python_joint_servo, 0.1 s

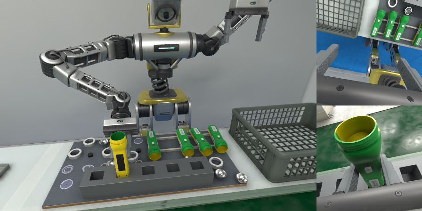R joints 86 53 -119 121 1 -65 107, 515 -209 143, 88 0 -48, 0 -100 0, 38. L joints -12 135 45 107 -40 97 -137, 327 237 452, 0 0 -100, 0 -100 0, 110. Torso joints 463. Base. Camera 957 -138 520, -89 10 -44, 12 99 -2
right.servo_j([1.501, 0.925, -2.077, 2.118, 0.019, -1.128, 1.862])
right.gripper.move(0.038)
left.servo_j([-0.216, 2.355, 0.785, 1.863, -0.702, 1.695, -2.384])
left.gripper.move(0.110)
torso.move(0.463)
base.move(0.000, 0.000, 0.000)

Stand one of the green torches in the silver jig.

right.servo_j([1.474, 0.918, -2.078, 2.100, -0.002, -1.121, 1.873])
right.gripper.move(0.032)
